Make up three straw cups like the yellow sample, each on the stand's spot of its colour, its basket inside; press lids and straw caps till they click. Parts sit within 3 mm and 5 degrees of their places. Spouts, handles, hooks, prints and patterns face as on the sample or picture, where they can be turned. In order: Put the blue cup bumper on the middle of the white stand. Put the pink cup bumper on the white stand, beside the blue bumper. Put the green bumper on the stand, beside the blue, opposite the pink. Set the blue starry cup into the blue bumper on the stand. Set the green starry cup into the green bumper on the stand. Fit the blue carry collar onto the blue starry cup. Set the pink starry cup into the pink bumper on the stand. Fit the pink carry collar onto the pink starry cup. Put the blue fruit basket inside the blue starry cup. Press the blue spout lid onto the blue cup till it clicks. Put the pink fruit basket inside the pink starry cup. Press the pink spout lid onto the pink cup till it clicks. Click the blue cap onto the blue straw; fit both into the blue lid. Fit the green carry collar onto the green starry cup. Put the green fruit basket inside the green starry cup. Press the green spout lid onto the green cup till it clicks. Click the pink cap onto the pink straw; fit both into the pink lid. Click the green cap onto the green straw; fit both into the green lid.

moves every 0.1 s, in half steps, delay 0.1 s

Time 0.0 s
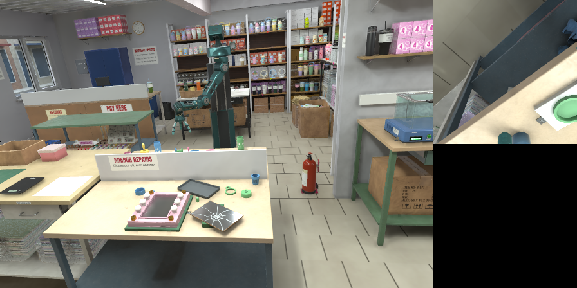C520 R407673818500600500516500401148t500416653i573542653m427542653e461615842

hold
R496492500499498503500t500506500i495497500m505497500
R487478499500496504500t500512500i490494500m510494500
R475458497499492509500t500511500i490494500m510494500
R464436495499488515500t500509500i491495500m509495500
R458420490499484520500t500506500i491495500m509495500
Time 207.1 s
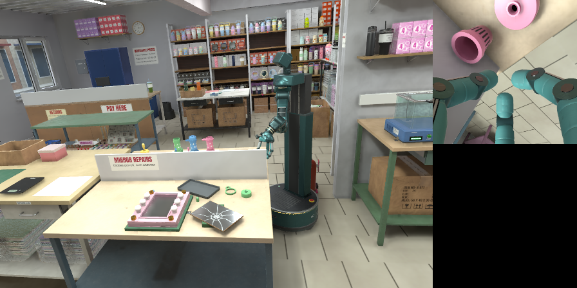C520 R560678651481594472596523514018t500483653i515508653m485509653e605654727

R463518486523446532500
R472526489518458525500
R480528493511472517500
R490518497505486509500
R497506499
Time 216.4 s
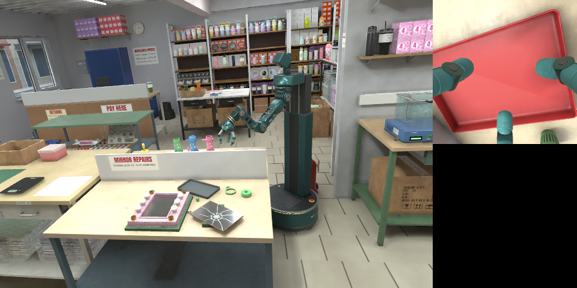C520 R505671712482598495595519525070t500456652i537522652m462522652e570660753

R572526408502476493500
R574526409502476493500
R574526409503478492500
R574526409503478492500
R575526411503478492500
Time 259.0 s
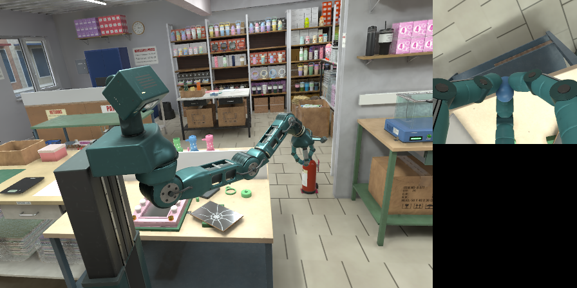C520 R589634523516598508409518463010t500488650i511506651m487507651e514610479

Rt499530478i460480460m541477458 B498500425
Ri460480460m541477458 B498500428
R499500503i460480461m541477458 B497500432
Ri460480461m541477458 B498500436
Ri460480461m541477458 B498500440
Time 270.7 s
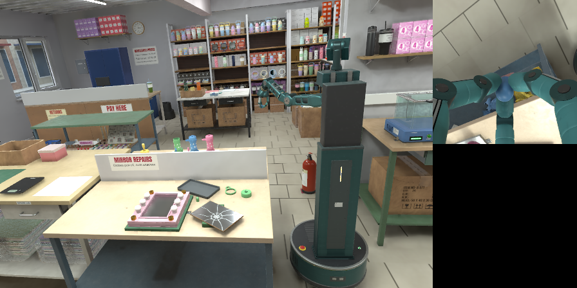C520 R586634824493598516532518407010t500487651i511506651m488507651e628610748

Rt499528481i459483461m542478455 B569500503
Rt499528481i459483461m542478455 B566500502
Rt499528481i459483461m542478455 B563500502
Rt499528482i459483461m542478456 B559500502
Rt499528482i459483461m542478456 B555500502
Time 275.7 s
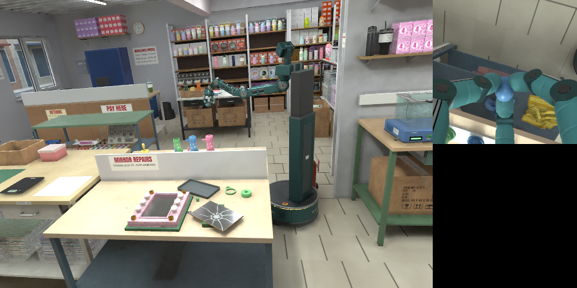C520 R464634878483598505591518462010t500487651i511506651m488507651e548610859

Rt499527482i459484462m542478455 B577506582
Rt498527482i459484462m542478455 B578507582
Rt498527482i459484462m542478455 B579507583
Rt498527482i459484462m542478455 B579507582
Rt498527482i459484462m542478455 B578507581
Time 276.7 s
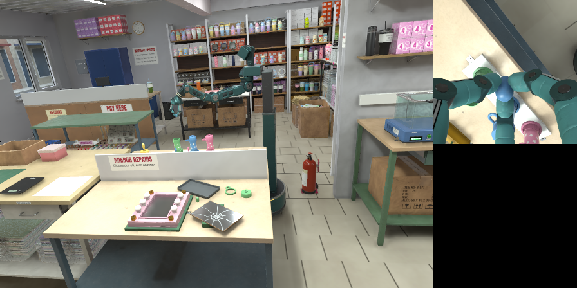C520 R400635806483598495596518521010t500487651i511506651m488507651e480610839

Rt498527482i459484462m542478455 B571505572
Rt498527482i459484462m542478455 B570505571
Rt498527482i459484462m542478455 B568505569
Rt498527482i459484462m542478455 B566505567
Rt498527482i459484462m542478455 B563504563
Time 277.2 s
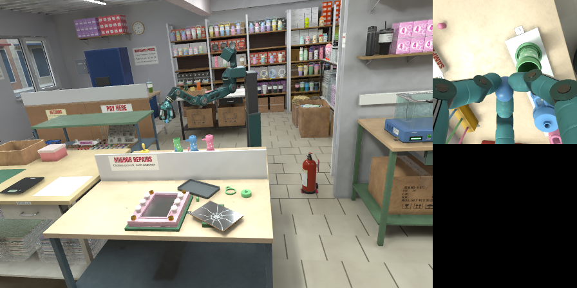C520 R388634763485598490586518547010t500487651i511506651m488507651e456610817

R500500500t498527482i459484462m542478455 B560504559
Rt498527482i459484462m542478455 B557503557
Rt498527482i459484462m542478455 B555503554
Rt498527482i459484462m542478455 B552503550
Rt498527482i459484462m542478455 B548502548
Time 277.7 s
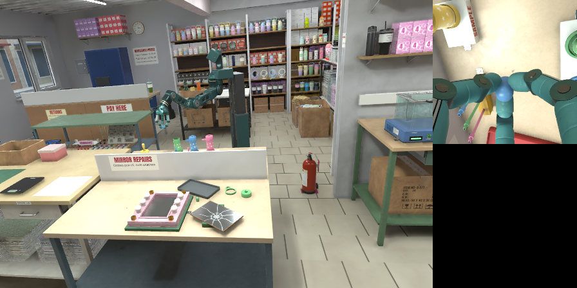C520 R388635725488598487573518566010t500487651i511506651m488507651e441610794

Rt498527482i459484462m542478455 B544502543
Rt498527482i459484462m542478455 B541502540
Rt498527482i459484462m542478455 B538501536
R501498502t498527482i459484462m542478455 B534501531
Rt498527482i459484462m542478455 B529501527
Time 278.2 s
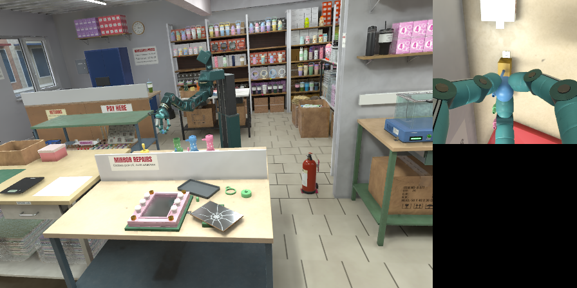C520 R393635698490598485560518578010t500487651i511506651m488507651e433610774

Rt498527482i459484462m542478455 B525500524
Rt498527482i459484462m542478455 B522500519
Rt498527482i459484462m542478455 B518500517
R499498503t498527482i459484462m542478455 B513500514
Rt498527482i459484462m542478455 B509500509
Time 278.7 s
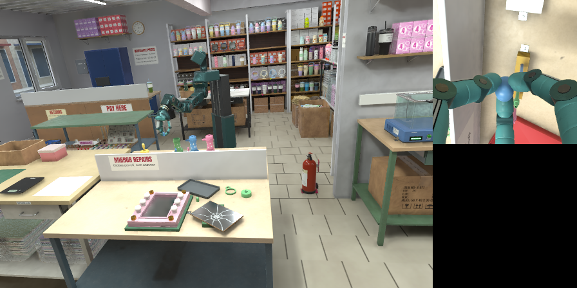C520 R397635683492598484553518583010t500487651i511506651m488507651e430610764

Rt498527482i459484462m542478455 B505500506
Rt498527482i459484462m542478455
Rt498527482i459484462m542478455
Rt498527482i459484462m542478455
Rt498527483i459484463m542478455
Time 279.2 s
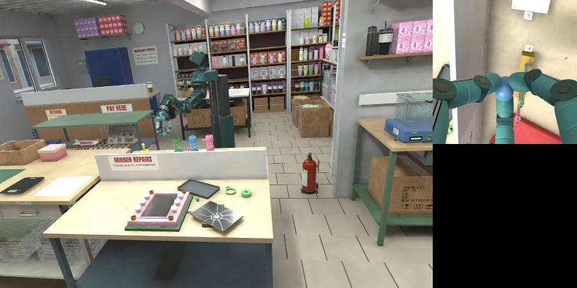C520 R397634681492598484551518584010t500487651i511506651m488507651e429610762

Rt498527483i459484463m542478455
Rt498527483i459484463m542478455
Rt498527483i459484463m542478455
Rt498527483i459484463m542478455
R500500500t498527483i459484463m542478455
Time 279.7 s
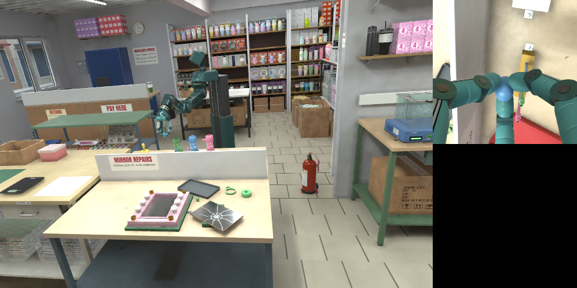C520 R398634681492598484551518584010t500487651i511506651m488507651e429610762

Rt498527483i459485463m542478455
Rt498527483i459485463m542478455
Rt498527483i459485463m542478455 B496500494
Rt498527483i459485463m542478455 B492500487
Rt498527482i459485463m542478455 B491500485
Rt498527482i459485463m542478455
Rt498527482i459485463m542478455
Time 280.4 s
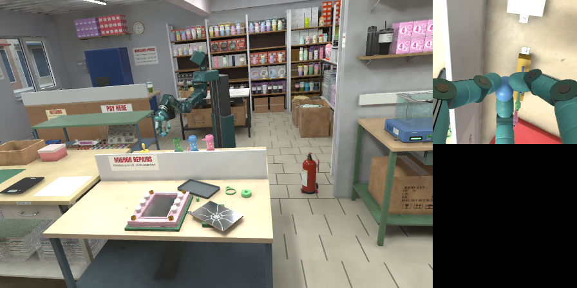C520 R395635684492598484554518582010t500487651i511506651m488507651e429610764

Rt498527483i459485463m542478455
Rt498527482i459485463m542478455
Rt498527482i459485463m542478455
Rt498527482i459485463m542478455
Rt498527482i459485463m542478455
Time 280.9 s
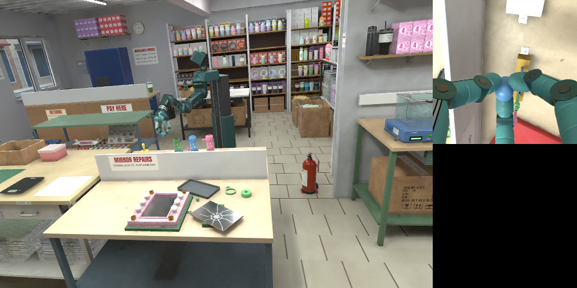C520 R395635684492598484554518583010t500487651i511506651m488507651e429610764

Rt498527482i459485463m542478455
Rt498527482i459485463m542478455
Rt498527482i459485463m542478455
Rt498527482i459485463m542478455
R510506503t498527482i459485463m542478455
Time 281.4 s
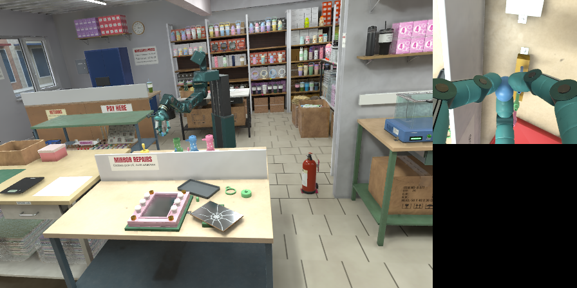C520 R395635684492598484554518582010t500487651i511506651m488507651e429610764

R522518502502500499500t498527482i459485463m542478455
R541536501504500499500t498527482i459485463m542478455
R556550502506500500500t498527482i459485463m542478455
R563560504506500500500t498527482i459485463m542478455
R563562504506500500500t498527482i459485463m542478455
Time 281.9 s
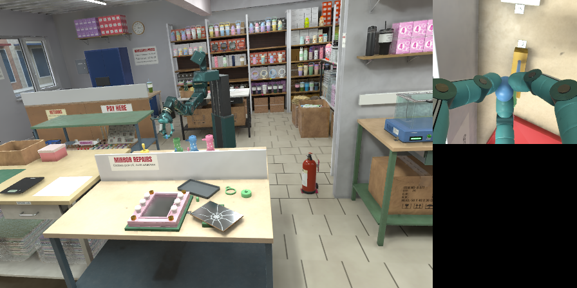C520 R402641685492599487554516583010t500487651i511506651m488507651e433616764

R546554504t498527482i459485463m542478455
R529540502504500499500t498527482i459485463m542478455
R513522501t498527482i459485463m542478454
Rt498527482i459485463m542478454
Rt498527482i459485463m542478455
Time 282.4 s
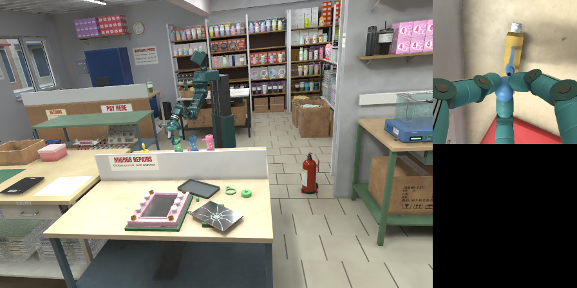C520 R413653686493599490554512583010t500487651i511506651m488507651e440625765

Rt498527482i459485463m541478455
R498500501t498527482i459485463m541478455
R498508501t498527482i459485463m541478455
R497516503499500503500t498527482i459485463m541478456
R497522503t498527482i459485463m541478456
R499522503t498527482i459485463m541478456
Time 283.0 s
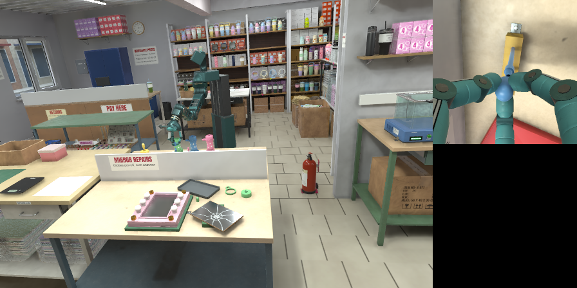C520 R413655686492599490554513583010t500487651i511506651m488507650e440626766

R500518500t498527482i459485463m541478456
R500518500t498527482i459485463m541478456
R500518500t498527482i459485463m541478456
R498518501t498527482i459485463m541478456
R500522500t498527482i459485463m541478456
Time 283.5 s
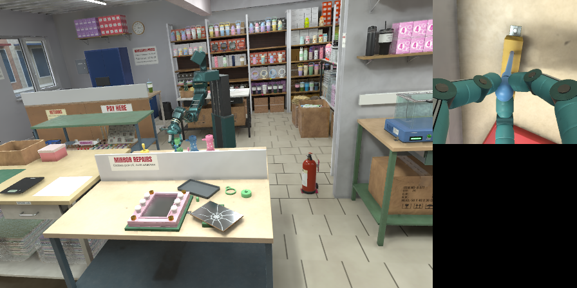C520 R413660686492599490554513583010t500487651i511506651m488507650e440630767

R500528500t498527482i459485463m541478456
R501540502t498527482i459485463m541478456
R501550502t498527482i459485464m541478456
R499552503t500532476i461478461m539477462
hold
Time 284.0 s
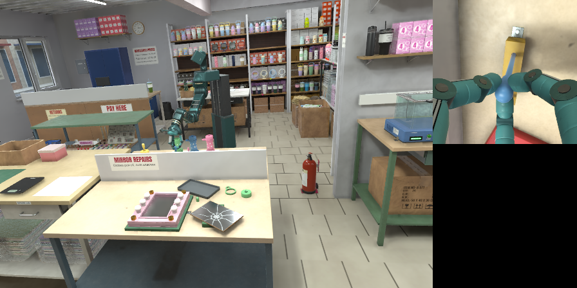C520 R413662686491599487554516583009t500487650i511506650m488507649e440631768

hold
R500528500
R500510500
R499496498
R499482498
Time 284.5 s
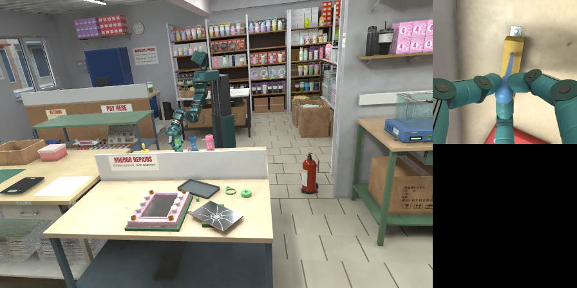C520 R413662687492599489554514583009t500488650i511506650m487507649e440631767

R500480500
hold
hold
hold
R497500499
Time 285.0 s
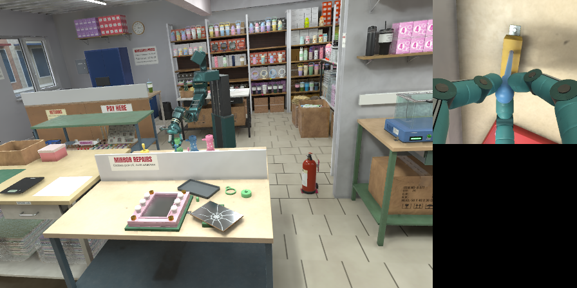C520 R413659687492599490554513583009t500488650i511506650m488507650e440629767

hold
hold
hold
R500484500
R499464498
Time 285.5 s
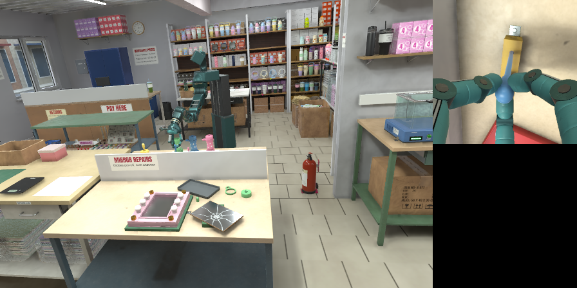C520 R413659686492599490554513583009t500488650i511506650m487507650e440629767

R499434498
R501412504
R504396516
R509396529
R514406542500502500500
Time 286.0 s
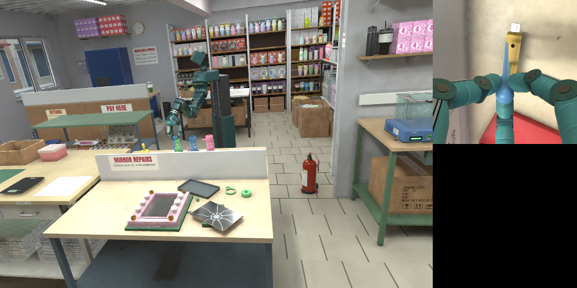C520 R413642687492599490554513583009t500488650i511506650m487507650e439620764

R516418547
R514440542
R510460531
R504482516
hold
